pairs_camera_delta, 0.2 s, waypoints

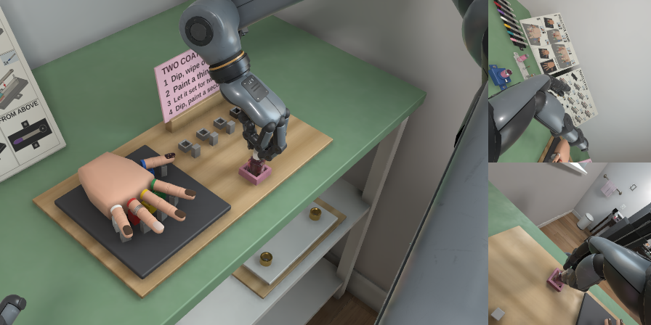R 25 -29 944, -10 72 68, 84 43 -33, 8, tips 17 35 123, 25 58 125, 6 60 124, -13 41 59. L -248 127 469, 2 -79 61, 98 -11 -17, 96, tips 17 13 122, 29 -106 123, 6 -107 125, -18 -107 121. Base. Camera 702, 8 -72 -69

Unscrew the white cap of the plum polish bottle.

R: position x=-1 y=-1 z=-1 rotation rx=+2.6 ry=-18.7 rz=-17.9 grip=-8 thumb thumb_x=+1 thumb_y=+16 thumb_z=-6 index index_x=-1 index_y=-8 index_z=-3 middle middle_x=+0 middle_y=-8 middle_z=-4 ring ring_x=+0 ring_y=+1 ring_z=-1 | L: position x=+0 y=+0 z=+0
